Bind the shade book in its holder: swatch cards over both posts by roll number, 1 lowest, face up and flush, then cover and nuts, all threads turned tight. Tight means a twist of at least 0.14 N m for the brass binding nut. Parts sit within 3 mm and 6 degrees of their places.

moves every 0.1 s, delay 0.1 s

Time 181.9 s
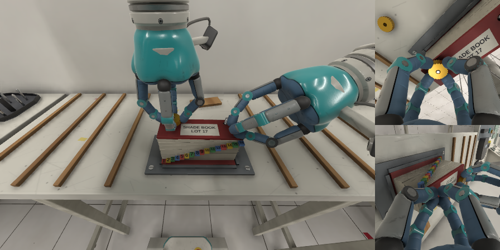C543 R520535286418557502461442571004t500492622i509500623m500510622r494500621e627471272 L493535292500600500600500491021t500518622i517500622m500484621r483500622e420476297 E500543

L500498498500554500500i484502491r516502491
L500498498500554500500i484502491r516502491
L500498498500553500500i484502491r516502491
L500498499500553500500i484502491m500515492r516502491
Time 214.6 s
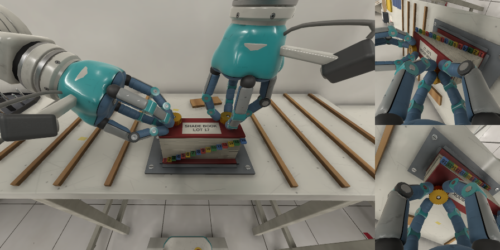C543 R518534293500600500401500517023t500483623i518500624m500520624r482500623e590469296 L490534287583556500468547418008t500511623i511500623m500489623r489500623e376494271 E500543

R500499500500544500500i485500492
R500499500500554500500t500507496
R500499500500555500500
R500499500500556500500m500485493
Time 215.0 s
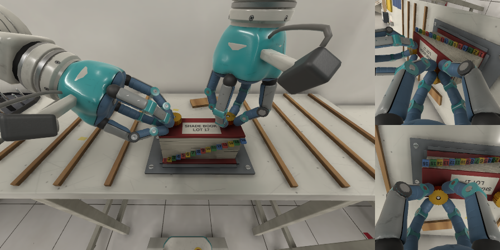C543 R518534293500600500424500565021t500484622i517500623m500519623r483500622e590471295 L490534287583556500468547418008t500511623i511500623m500489623r489500623e376494271 E500543

R500499500500556500500
R500498501500556500500
R500499501500556500500
R500499501500556500500
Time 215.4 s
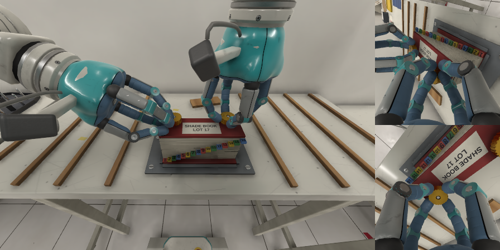C543 R518534293500600500508500600021t500484622i517500623m500518623r483500622e590474295 L490534287583556500469547418008t500511623i511500623m500489623r489500623e376494271 E500543

R500498501500555500500
R500499502500556500500 Lr495500501
R500499502500556500500
R500498502500556500500
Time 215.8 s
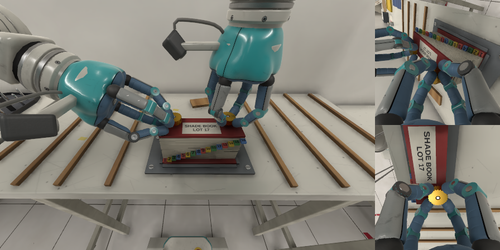C543 R518535293500600500579500561021t500484622i517500622m500518623r483500622e590477295 L490534287583556500469547418008t500511623i511500623m500489623r489500623e376494271 E500543

R501499502500556500500 Lm500511495
R501499502500556500500
R501498502500556500500
R501499502500556500500 Lr495500502
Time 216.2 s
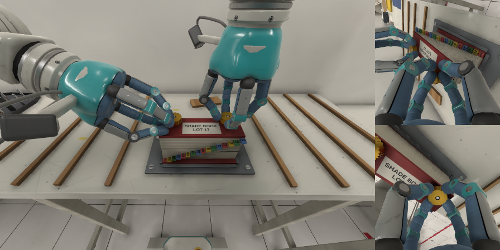C543 R518534293500600500598500483021t500484622i517500622m500518623r482500622e590481294 L490534287583556501469547418008t500511623i511500623m500489623r489500623e376494271 E500543

R501499501500556500500
R501498501500556500500
R502499501500556500500 Lr496500503
R502499501500556500500e501505498
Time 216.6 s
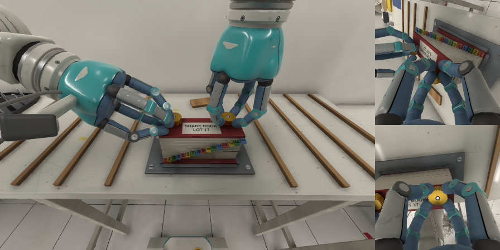C543 R518535293499600500553500415021t500484621i517500622m500518623r482500622e590485293 L490534287583556500469547418008t500511623i511500623m500489623r489500623e376494271 E500543

R501498501500556500500t500507497i487499493r514499493
R501499501500556500500
R501499500500556500500
R501498500500556500500
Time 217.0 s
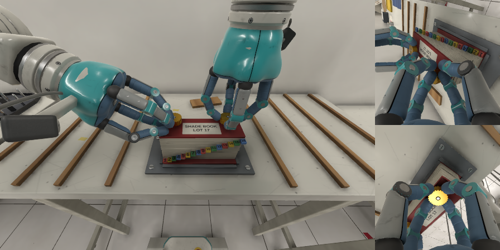C543 R518535293499600500483500401021t500484621i517500622m500519623r482500622e590488292 L490534287583556500468547418008t500511623i511500623m500489623r489500624e376494271 E500543

R501498500500556500500
R501499500500556500500
R501499500499552500500 Lr495500501
R501498500499533500500i486499493m499485492r514499493
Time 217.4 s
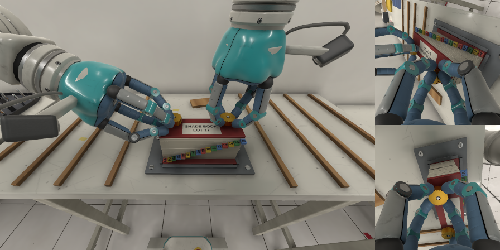C543 R518535293499600500411500455021t500484622i517500622m500519623r482500622e590493291 L490534287583556500468547418008t500511623i511500623m500489623r489500624e376494271 E500543

R500498500500512500500i486499493r513499493
Ri486499493r513499493
Ri486499493r513499493
Rt500505498i489499495m500488495r510499496
Rt500502500i496500499m500496499r504500499
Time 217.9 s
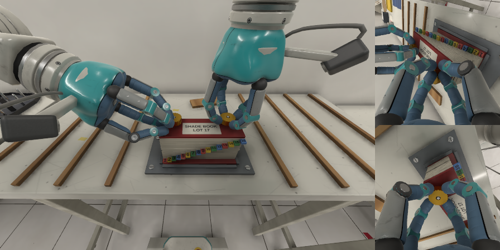C543 R518535293499600500404499473021t500484622i517500622m500519622r483500622e589495290 L490534287583556500469547418008t500511623i511500623m500489623r489500623e376494271 E500543

R500497501500496500500t500499500i501500500m500501500r499500500 Lr496500502
R500497501500477500500t500498500i502500500m500502500r498500500
R500498501500457500500t500497499i503500499m500503499r497500499
R500499500500448500500t500496500i503500500m500503500r496500500
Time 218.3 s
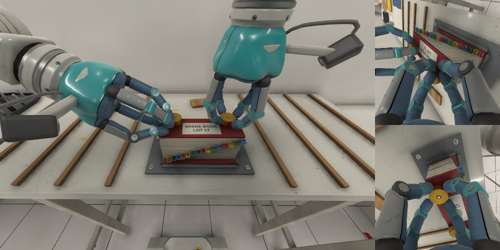C543 R518534293500600500408500460025t500482622i520500623m500521623r481500622e589494291 L490534287583556500469547418008t500511623i511500623m500489623r489500623e376494271 E500543

R500500500500446500500t500494501i506500500m500505500r494500501
R500499500501446500500t500494501r495500501
R500499500501446500500t500495501r496500501
R499499500500446500500m500501500
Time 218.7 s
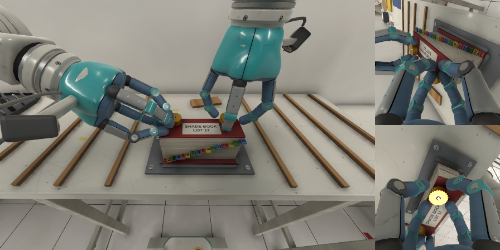C543 R518534293500600500474500403037t500476623i525500623m500526623r475500623e590489292 L490534287583556500469547418008t500511623i511500623m500489623r489500623e376494271 E500543

R500499500500446500500
R500499501500446500500r499500500
R499499500500446500500
R499499500500446500500
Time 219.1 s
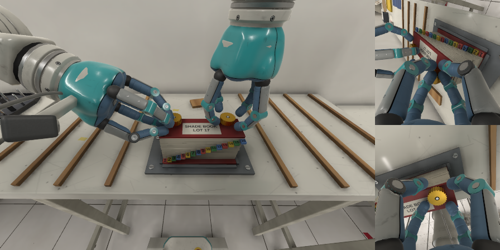C543 R518534294500600500552500414039t500474623i526500623m500527623r474500623e590484293 L490534287583556500469547418008t500511623i511500623m500489623r489500623e376494271 E500543

R500499499501446500500
R499499499501446500500 Lm500510495
R499499499500445500500
R500499499500446500500
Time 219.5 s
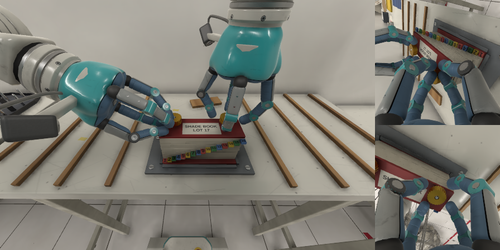C543 R518534293500600501595500469039t500474623i526500623m500527623r474500623e590480294 L490534287583556500469547418008t500511623i511500623m500489623r489500623e376494271 E500543

R500499499500446500500 Lm500510495
R500499499500446500500
R500499500500450500500t500504500i497500500m500496500r504500500
R500499500500469500500t500512500i489500500m500488500r512500500 Lm500510495
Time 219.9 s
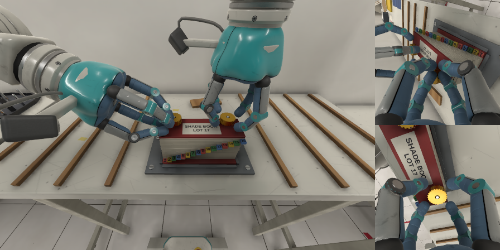C543 R518534293500600500588500547039t500474623i526500623m500527623r474500623e590477295 L490534287583556500469547418008t500511623i511500623m500489623r489500623e376494271 E500543

R500499500500490500500
Rt500503499i496500499m500496499r504500499
R500499500500505500500t500506496i491500496m500491495r509500495
R500500500500523500500t500511494i485500492m500484491r517500491
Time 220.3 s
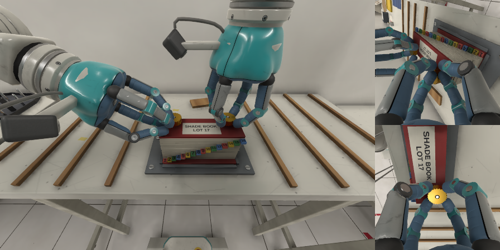C543 R518534293500600500573500569024t500481623i518500623m500519623r481500623e590476295 L490534287583556500469547418008t500511623i511500623m500489623r489500623e376494271 E500543

R500499501500543500500t500510495i488500494m500487493r514500493
R500499501500553500500t500509496m500488494r513500494 Lr497500502
R500499501500555500500
R500498501500554500500i490500495
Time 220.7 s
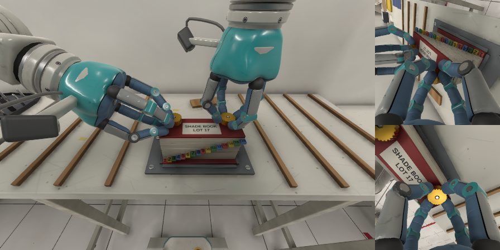C543 R518535293500600500599500512021t500483622i517500622m500517622r482500622e590478295 L490534287583556500469547418008t500511623i511500623m500489623r489500623e376494271 E500543

R500498501500554500500t500510495i488500494m500486493r515500492 Lm500510494r496500501
R500499501500555500500t500512494i486500493m500484492r517500491
R501499501500555500500t500513493i484500491m500482490r519500489
R501498502500554500500
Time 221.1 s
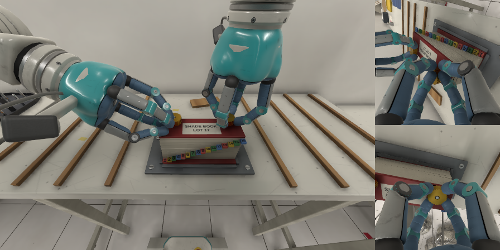C543 R518535293500600500583500445021t500483622i517500622m500517622r482500622e590482294 L490534287583556500468547418009t500511623i511500623m500489623r490500623e376494271 E500543

R501498502500554500500m500482491
R501498501500555500500
R501498501500555500500 Lm500511495
R501498501500555499500
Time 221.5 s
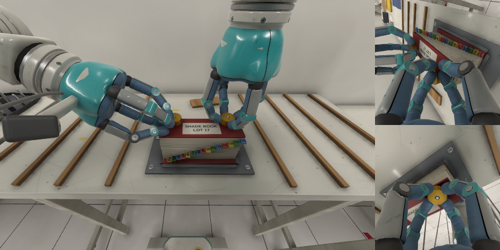C543 R518535293499600500518500402021t500483622i516500621m500518622r482500622e590486293 L490534287583556500468547418009t500511623i511500623m500489623r490500623e376494271 E500543

R501498501500555499500
R501498501500555500500
R501498500500551500500
R500498500500532500500t500510495m499478488
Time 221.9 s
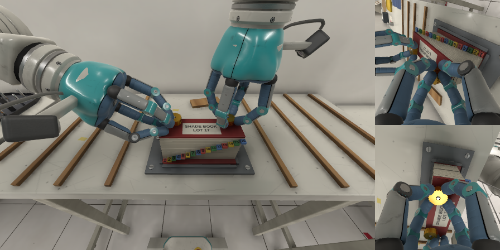C543 R518535293499600500433500426021t500485621i516500621m500519623r482500622e590491292 L490534287583556500468547418009t500511623i511500623m500489623r490500623e376494271 E500543

R501499500500512500500 Lm500511496
R500499500i484500492m499479489r519500490 Lr495500502
hold
R500499500500504500500
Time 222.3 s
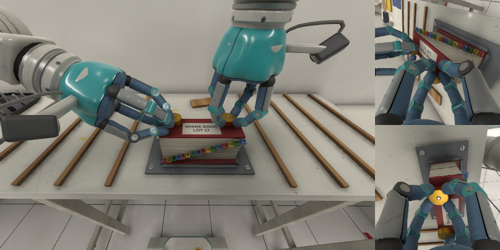C543 R518535293500600500420500439021t500485621i517500621m500520623r483500622e590492291 L490534287583556500469547418008t500511623i511500623m500489623r489500623e376494271 E500543

R500499500500522500500
R500499499500539500500
R500499499500530500500t500509495i484501492m499478488r518501490 Lr496500502
Ri483501491m499477486r518501490
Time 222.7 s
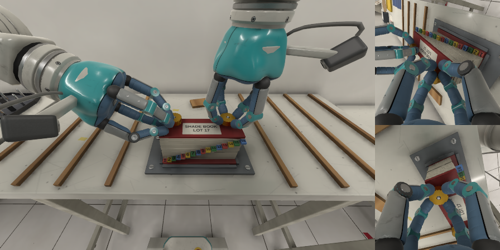C543 R518535293499600500404499471020t500485621i517500622m500519623r483500622e590494290 L490534287583556500469547418008t500511623i511500623m500489623r489500623e376494271 E500543

Ri483501491m499478487r518501490
Ri484501491m499479488r518501491 Lm500510495
Rt500508496i487501494m499484492r514501493
R501498500t500503499i496500498m500494498r505500498
R501497500t500499500i501500500m500501500r499500500
R500491500t500498500i502500500m500502500r498500500 L498504499498500502500
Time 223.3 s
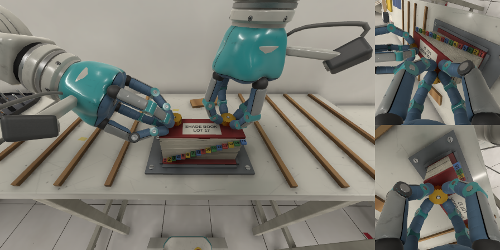C543 R518534293500600500403500474022t500484622i518500622m500520623r482500622e589495290 L490534287583556500469547418008t500511623i511500623m500489623r489500623e376494271 E500543

R502485501t500497500i503500500m500502500r497500500e502485505 L498499499
R510479501500496500500t500495500i504500500m500503499r496500500e511475505 L499493499
R520477501500492500500t500495501i504500501m500503500e521469502 L499486499m500508495r497500501
R533482502500488500500t500487501i512500501m500511500r488500501e533476494 L497482500499499501500m500497501r500500499
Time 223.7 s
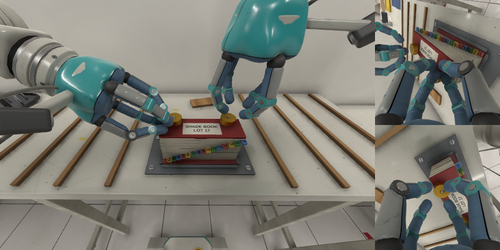C543 R522528293500600500404500471029t500480622i521500622m500522623r479500622e592489291 L490532287582557499468546417000t500511623i511500624m500497620r486500625e376493271 E500543

R543490504500486500500t500480501i520500501m500518501r481500501 L492483501497498500500m500492504r503500499
R546495505500484500500m500516500 L480486504494496500500m500492504r503500499
R546497505500483500500t500490500r489500500 L466488508491494500500t500504500i504500500m500491503r498500500
R546497504500483499500 L456491510489492500500t500512500i512500499m500485501r489500499
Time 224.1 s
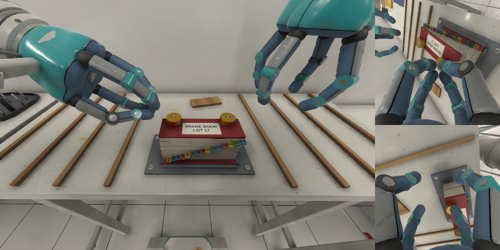C543 R540524295499600500413499451064t500461623i539500623m500538623r462500623e608481286 L483525289582557500471540413007t500511623i511500624m500491622r488500624e372487269 E500543

R547497504500482499500 L452495511488491500500t500520500i520500500m500478501r480500500
R546498504500482500500m500501500 L450497511487491500500t500521500i522500500m500477500r478500500
R544498505500483500500 L450497511487491500500
R537498504500483500500 L451496511487491500500
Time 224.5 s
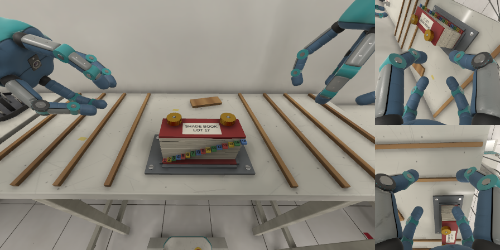C543 R560523297499600500429500430069t500459623i541500623m500541623r459500623e626476273 L462524294582557500484523404050t500533624i531500623m500469623r469500624e361479256 E500543

R530498503500484500500 L453496511487491500500
R521498502500485500500 L460497510488492500500
R514498501500487499500 L467497508490493500500
R507499500 L476498506493495500500
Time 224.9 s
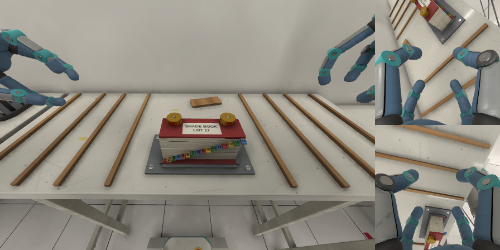C543 R572523299499600500447500415069t500459623i541500623m500541623r459500623e634472263 L444522299582557500496505400060t500537623i537500623m500463623r463500624e355474245 E500543

R502499500500498500500 L484498503496497500500
L493498501498499500500
hold
hold
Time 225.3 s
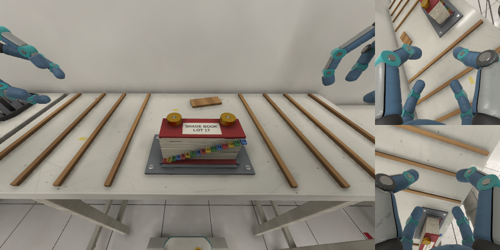C543 R573523299500600500450500413069t500459623i541500623m500541623r459500623e635472262 L438522300582557499500499400060t500537623i537500623m500463623r463500624e354472242 E500543

hold
hold
R500499499 L500500499
R500499498
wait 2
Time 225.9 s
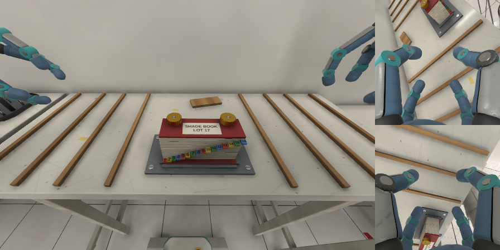C543 R573523299500600500450500413069t500459623i541500623m500541623r459500623e635472262 L438522300582557499500499400060t500537623i537500623m500463623r463500624e354472242 E500543

hold
hold
hold
hold
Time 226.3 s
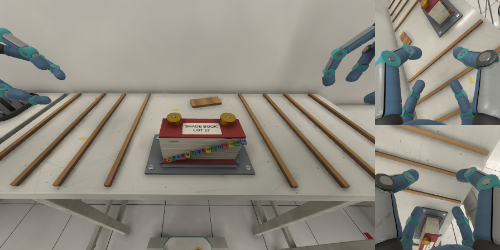C543 R573523299500600500450500413069t500459623i541500623m500541623r459500623e635472262 L438522300582557499500499400060t500537623i537500623m500463623r463500624e354472242 E500543

hold
hold
hold
hold
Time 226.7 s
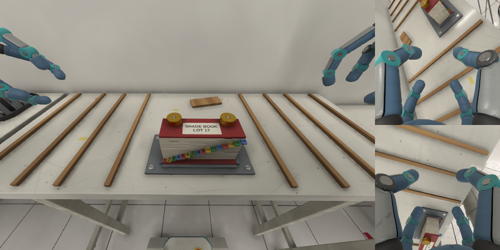C543 R573523299500600500450500413069t500459623i541500623m500541623r459500623e635472262 L438522300582557499500499400060t500537623i537500623m500463623r463500624e354472242 E500543

done
